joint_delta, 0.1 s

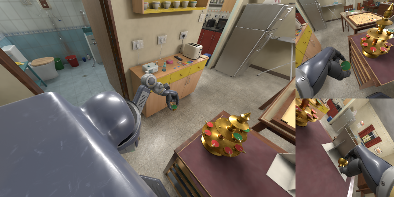R joints 86 30 -40 111 62 -83 -47, 442 -415 1062, 41 -9 -91, 85 40 34, 12, tips 15 29 125, 15 66 125, 7 45 63, -10 43 56, -22 41 51. L joints 67 31 -34 107 60 -98 5, 444 296 1044, 0 -50 -87, -100 0 0, 21, tips 15 -21 124, 15 -71 126, 6 -45 62, -10 -43 56, -22 -42 51. Torso joints 650. Base. Head 55 45. Camera 83 63 1513, 40 58 -71, 82 -57 -1

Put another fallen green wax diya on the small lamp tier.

R500499499505498499503488t501514496i502486496m500500500r500500500l501499500 L503500502498503499497485t501486497i502514497m500501500r500501500l500500500 B513483494
